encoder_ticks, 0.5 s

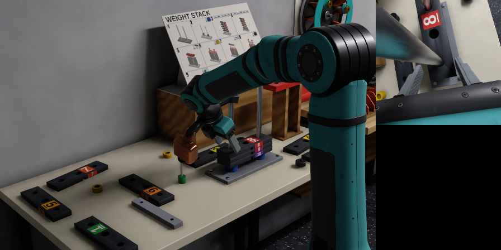R joints 10 1 115 -37 58 -84, 641 -218 102, 8 -53 -85, -100 -6 -5, 65. Camera -451 761 719, 74 -57 -35, -61 -79 -3
2162,2060,3356,1632,2712,1089,65

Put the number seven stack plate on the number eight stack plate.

2043,2115,3244,1727,2821,1131,65
